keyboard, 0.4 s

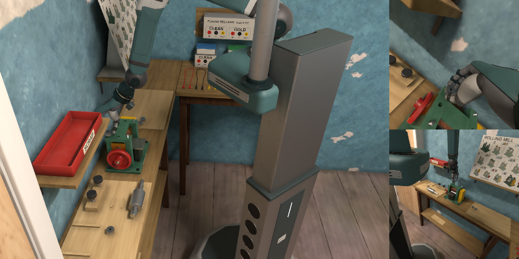R -296 715 986, -1 100 -6, -100 0 3, 16, tips 14 29 124, 24 60 126, 6 60 125. Base. Camera 890, 1 58 81, 100 -2 0

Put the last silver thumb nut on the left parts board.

> a1 r3 i2 q4 x15 thumb 1 4 -2 index 0 -2 -1 middle -1 -2 -1
